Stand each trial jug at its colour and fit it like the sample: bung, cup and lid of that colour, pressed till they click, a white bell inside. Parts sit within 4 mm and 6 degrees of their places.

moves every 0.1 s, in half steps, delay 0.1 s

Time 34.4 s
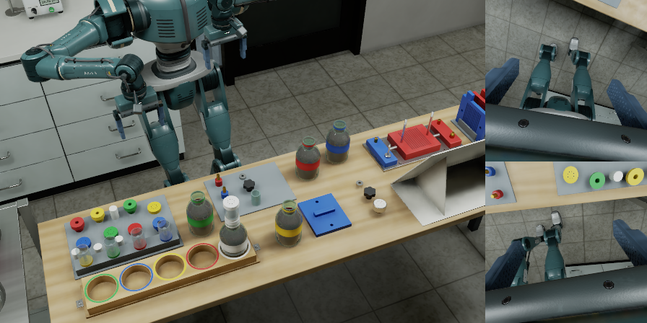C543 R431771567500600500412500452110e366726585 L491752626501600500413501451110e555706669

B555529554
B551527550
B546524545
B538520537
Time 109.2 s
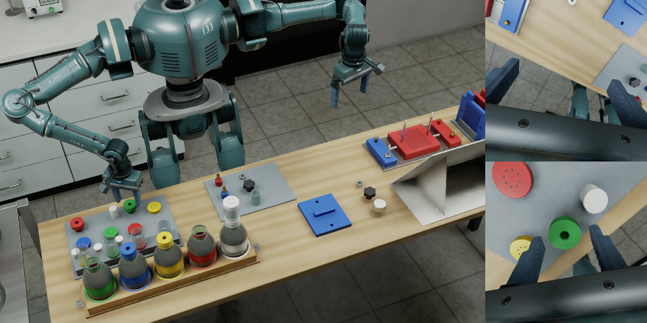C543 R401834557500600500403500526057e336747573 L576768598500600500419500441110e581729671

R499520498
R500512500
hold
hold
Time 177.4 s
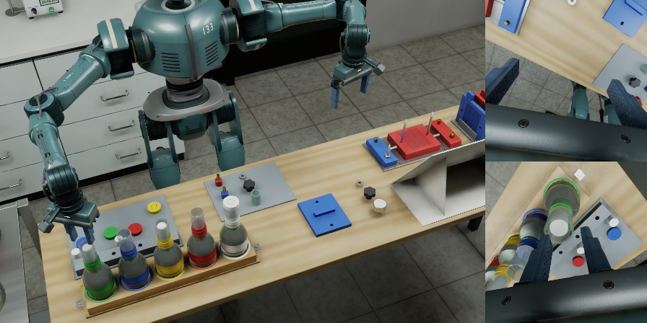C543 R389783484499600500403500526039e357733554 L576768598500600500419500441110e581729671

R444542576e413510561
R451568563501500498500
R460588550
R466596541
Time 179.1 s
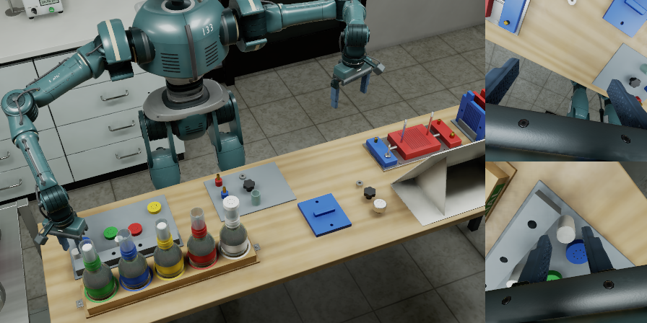C543 R368831509500600500403500526039e338745570 L576767598500600500419500441110e581729671

R500522500e507506494
Re501500498
hold
hold
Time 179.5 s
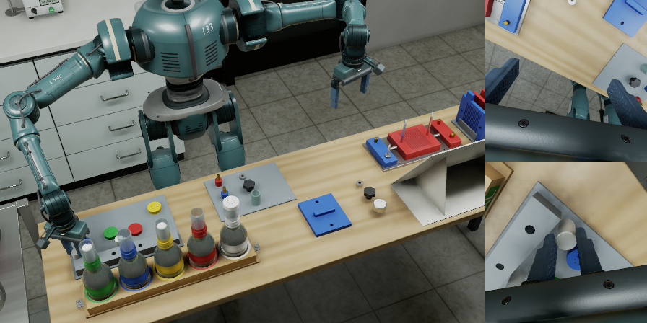C543 R368834509500600500403500526024e339746570 L576768598500600500419500441110e581729671

hold
R500474500500500500496
R501444498
R507420494
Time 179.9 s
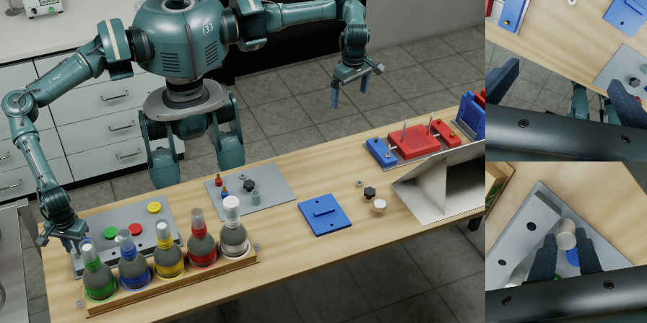C543 R368830509500600500403500526024e338745570 L576768598500600500419500441110e581729671

R515408494
R523402487
R533406483
R542410478
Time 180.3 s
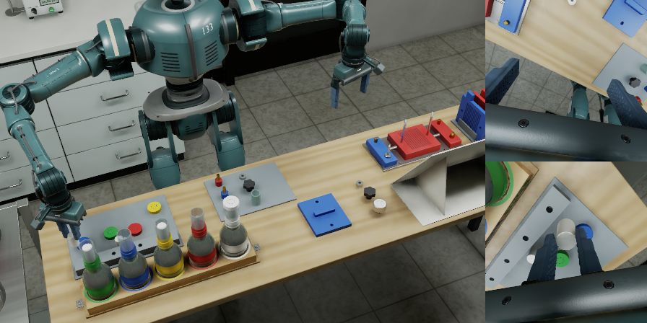C543 R373807507500600500403500526024e337739571 L576768598500600500419500441110e581729671

R549416476
R557422472e535480461
R562428470
R566432469
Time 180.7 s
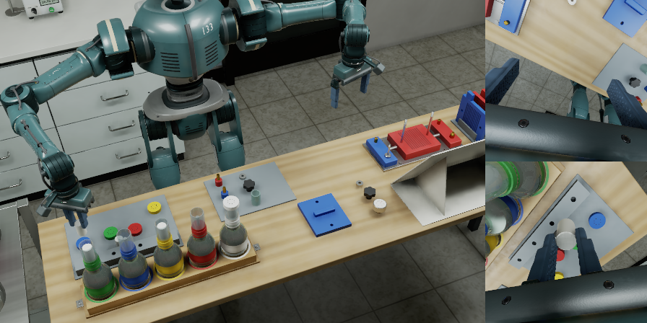C543 R385790501500600500403500526024e344736563 L576768598500600500419500441110e581729671

R570434468
R572438466
R573444465
R577464464
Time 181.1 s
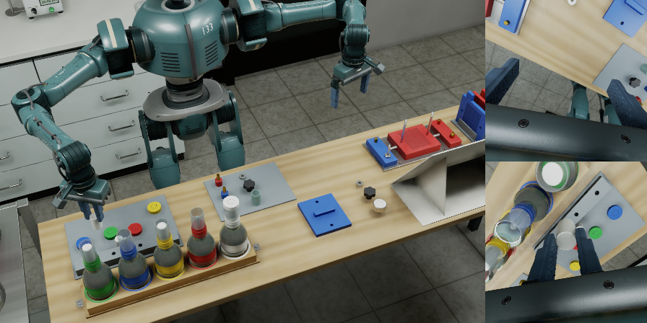C543 R401776493500600500403500526024e358732553 L576768598500600500419500441110e581729671

R577484464
R564500470
R544506480
R521506492
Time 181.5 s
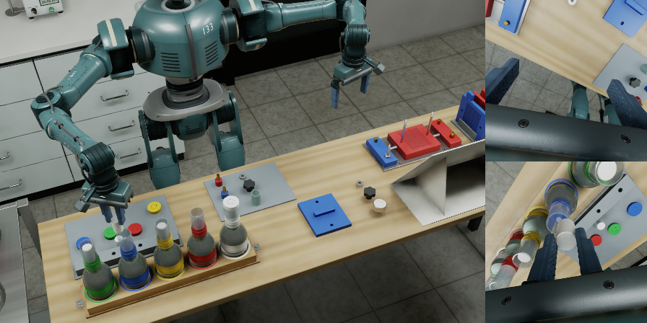C543 R414775487500600500403500526024e370731548 L576768598500600500419500441110e581729671

R506502498
hold
hold
R500512500
R501524502
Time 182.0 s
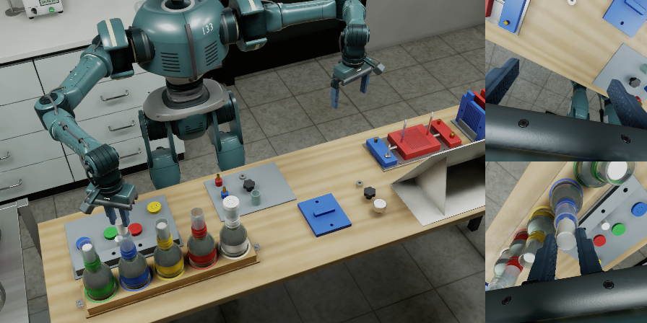C543 R416775487500600500403500526024e372731547 L576768598500600500419500441110e581729671

R501532502
R500532500e496508501
R500532500e498508501
R500530500e498508501
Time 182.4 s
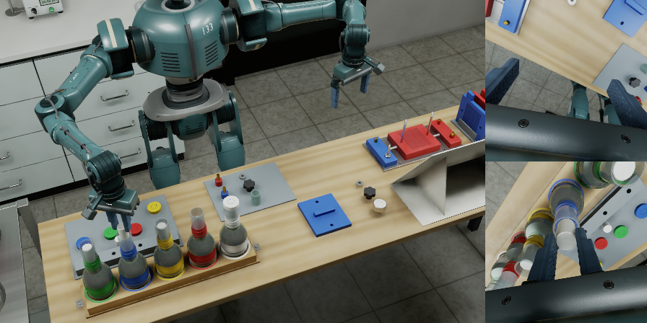C543 R416782487500600500403500526024e372734547 L576767598500600500419500441110e581729671

R500518500
R500506500
R500500500
hold
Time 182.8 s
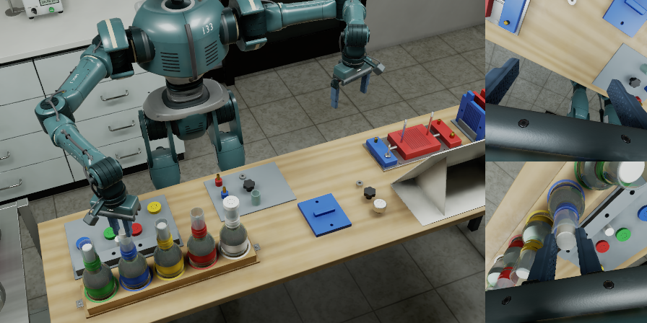C543 R416785487500600500403500526024e371734547 L576768598500600500419500441110e581729671

R500500500500500500510
R500500500500500500508
hold
hold
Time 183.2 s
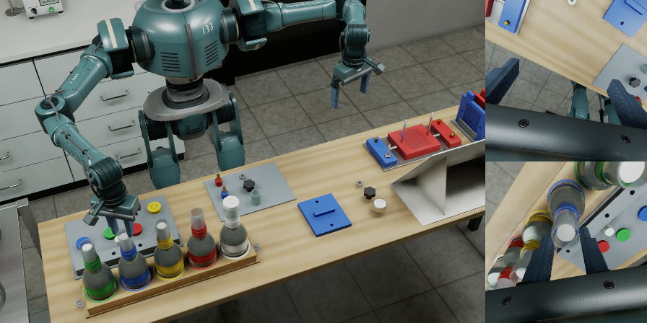C543 R415785487500600500403500526032e371734547 L576768598500600500419500441110e581729671

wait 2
R494488516500500500505
R485478537500500500507
R474488563
R465514582
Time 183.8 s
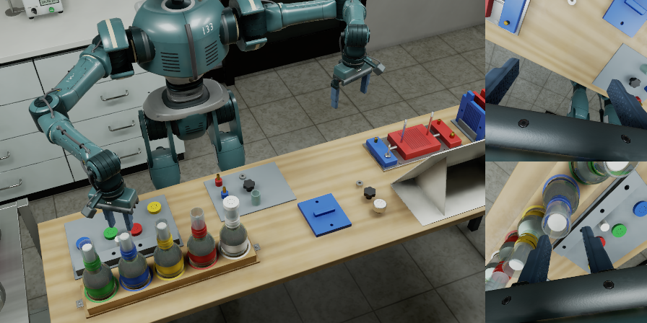C543 R413783494500600500403500526039e363734550 L576768598500600500419500441110e581729671

R462546581
R465570570
R470588556
R472596543e466522528
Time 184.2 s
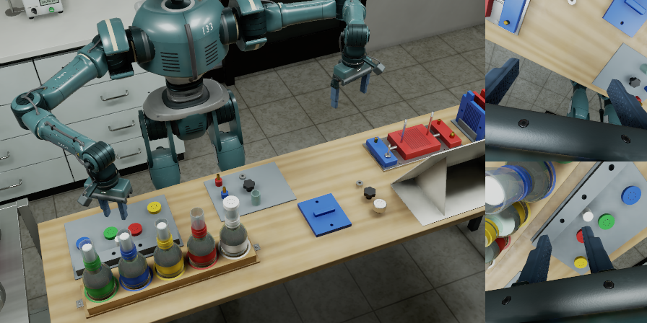C543 R405796510500600500403500526039e349739559 L576768598500600500419500441110e581729671

R475598536e473518524
R478598533
R480598532
R483592528
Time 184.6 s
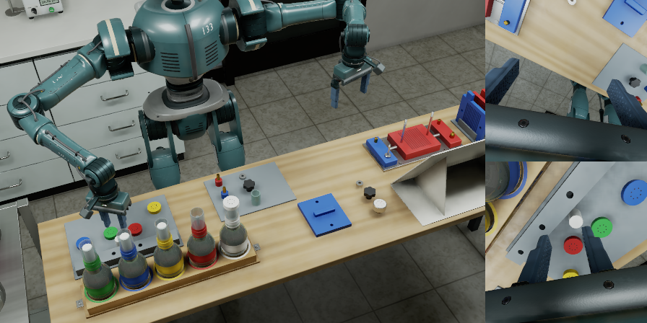C543 R400818517500600500403500526039e345744564 L576768598500600500419500441110e581729671

R488572518
R494550510
R501526502
R500508500
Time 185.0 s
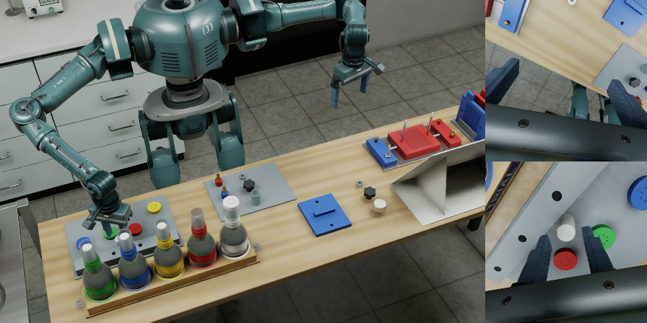C543 R398830520500600500403500526039e345748565 L576768598500600500419500441110e581729671

hold
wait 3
R500508500
R500516500
R500518500
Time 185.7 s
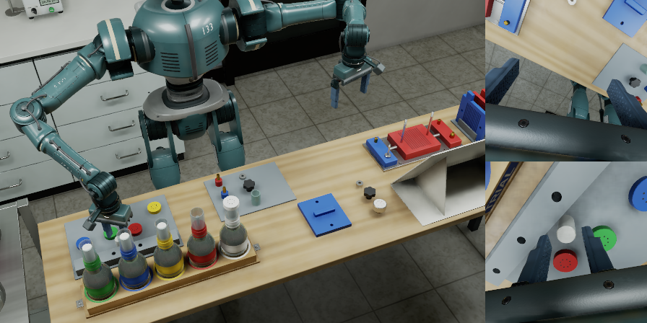C543 R398831520500600500403500526039e345749564 L576768598500600500419500441110e581729671

R500516500
R500510500
R500504500
hold
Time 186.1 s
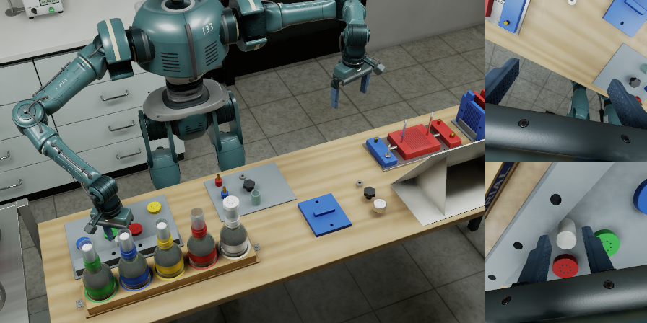C543 R398834520500600500403500526039e346750564 L576768598500600500419500441110e581729671

R500500500500500500482
hold
hold
hold
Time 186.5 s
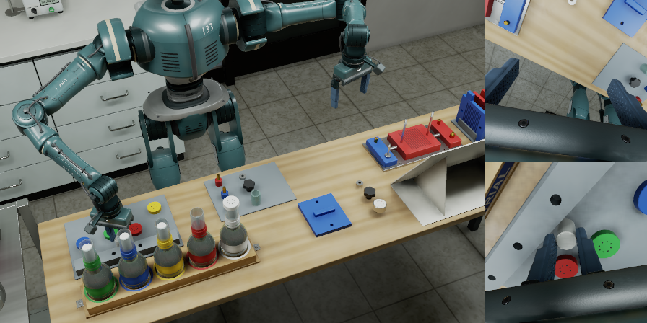C543 R398834520500600500403500526025e346750564 L576768598500600500419500441110e581729671

hold
R500500500500500500496
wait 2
R508472506
R517444510
R534422509
R550412507e514474482
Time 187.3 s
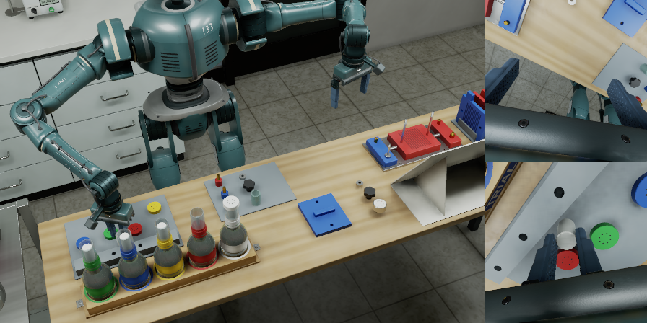C543 R401826521500600500403500526024e345747564 L576768598500600500419500441110e581729671

R559410503e526472472
R563412495
R568416490
R570418483
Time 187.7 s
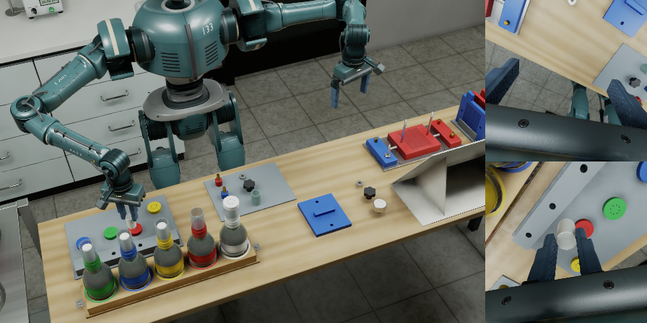C543 R412809521500600500403500526024e349743560 L576768598500600500419500441110e581729671

R571422479
R574424474
R575428471
R579432470
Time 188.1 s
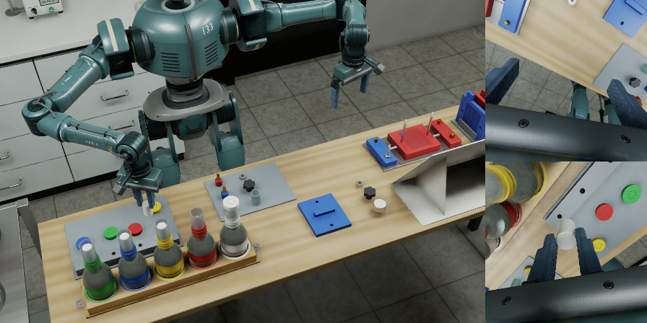C543 R428791517500600500403500526024e362739551 L576768598500600500419500441110e581729671

R583438469
R587446468e593466475 Le500500500
R588460466
R586478466
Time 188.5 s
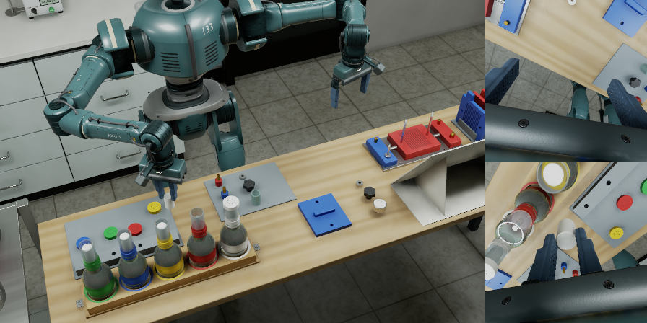C543 R446777510500600501403500526024e381732545 L576768598500600500419500441110e581729671

R569496473
R550506478
R523508487
R507504496
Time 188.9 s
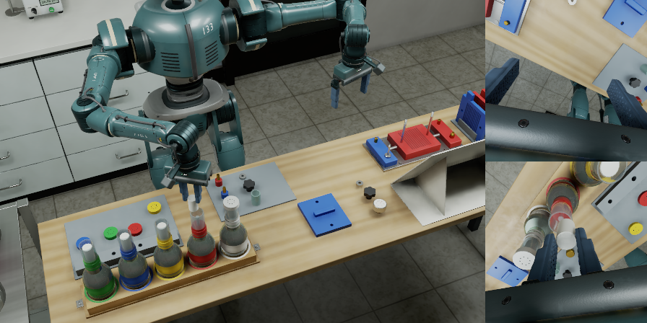C543 R461775504500600501403500526024e399730543 L576768598500600500419500441110e581729671

R500500500500500500500
hold
R500502500
R500512500
R500524500
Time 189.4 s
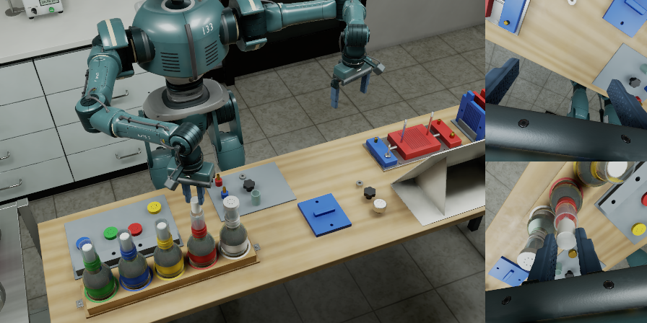C543 R462775503500600500403500526024e400730543 L576768598500600500419500441110e581729671

R499530498
R500532500
R500532500
R500530500
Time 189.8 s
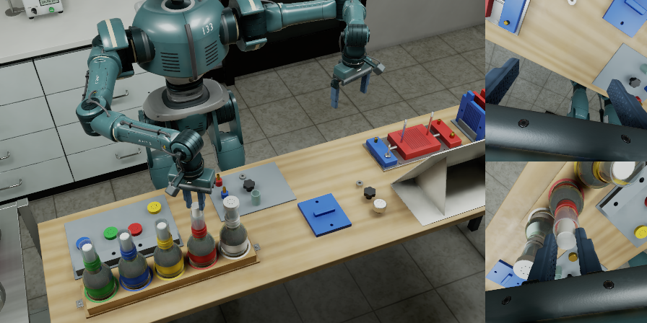C543 R462782503500600500403500526024e400734543 L576768598500600500419500441110e581729671

R500520500
hold
hold
hold
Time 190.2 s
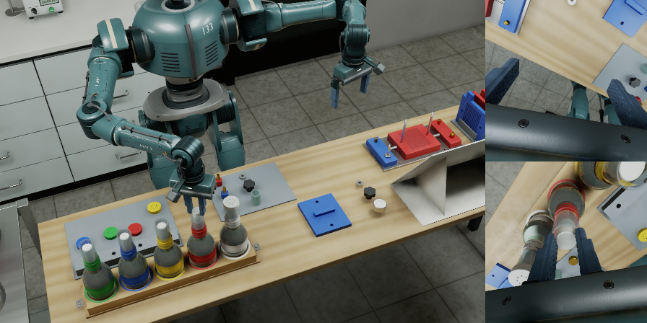C543 R462786503500600500403500526024e399736543 L576768598500600500419500441110e581729671

R500500500500500500510
R500500500500500500508
hold
hold
hold
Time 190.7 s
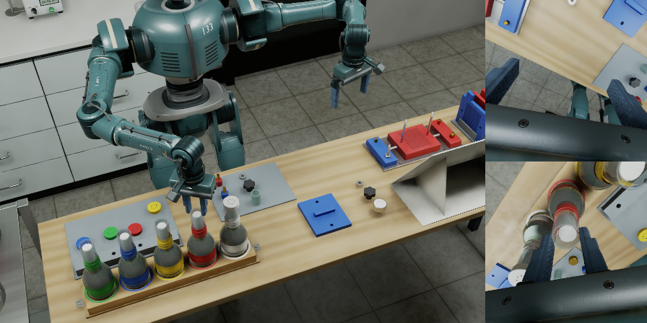C543 R462786503500600500403500526032e399736543 L576768598500600500419500441110e581729671

hold
R487488514500500500505
R474478532500500500526
R455484556e426494504
R443504574e413500507 Le498498501
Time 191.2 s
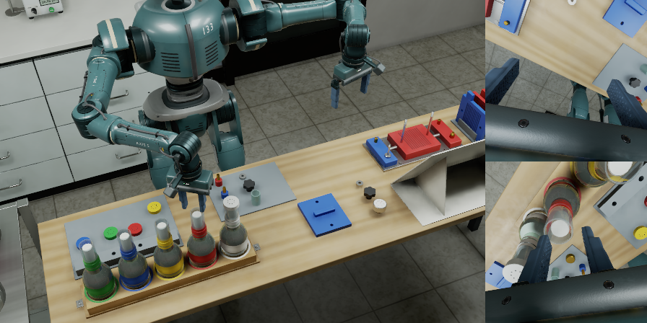C543 R459783508500600500403500526048e390735543 L576768598500600500419500441110e581728671

R441534578
R445558573
R453572563
R456584558
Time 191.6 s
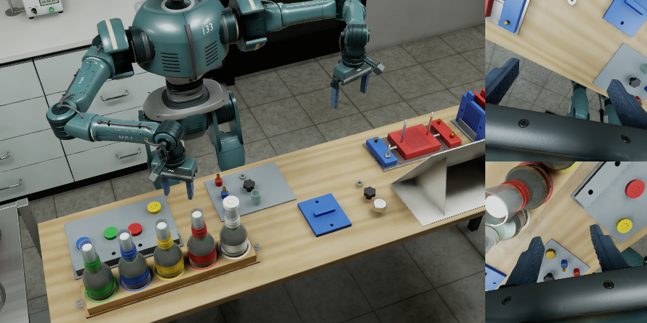C543 R448789522500600500403500526058e377738546 L576768598500600500419500441110e581729671

R457584555
R457584555
R457584555e457528524
R457582555500500500500e459526526
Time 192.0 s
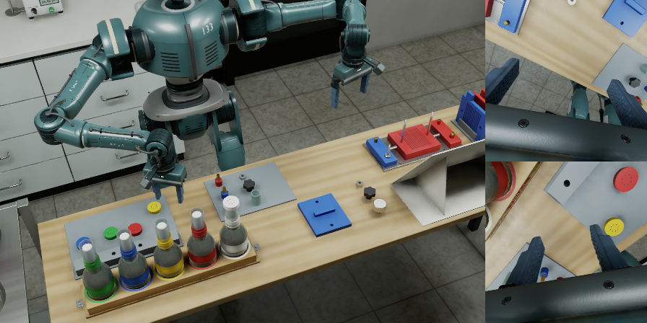C543 R437810536500600500403500526058e363748552 L576768598500600500419500441110e581729671

R454578558e458524528
R452576559
R454572558
R457566555
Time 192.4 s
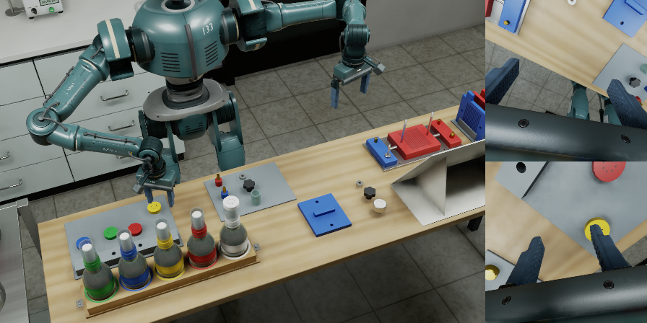C543 R427827549500600500403500526058e355753558 L576768598500600500419500441110e581729671

R464552543
R475536530
R488518516
hold
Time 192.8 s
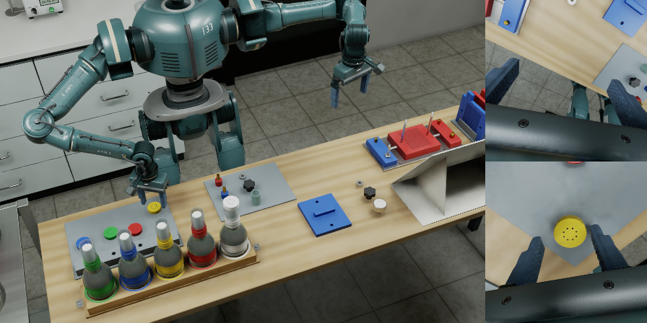C543 R420837558500600500403500526058e350756562 L576768598500600500419500441110e581729671

hold
hold
R499510498
R501520498
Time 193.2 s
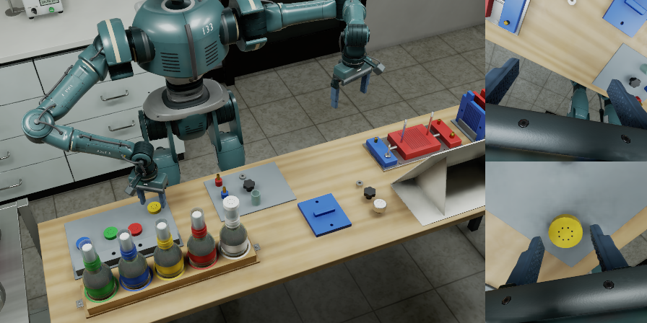C543 R420837558500600500403500526058e350756562 L576768598500600500419500441110e581729671

R500524500
R500520500
R502512499
hold
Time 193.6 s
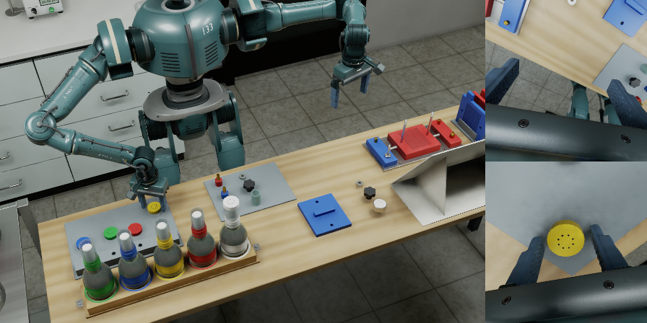C543 R420842558500600500403500526058e351758563 L576768598500600500419500441110e581729671

R500500500
R498498501500500500476
hold
R500500500
hold
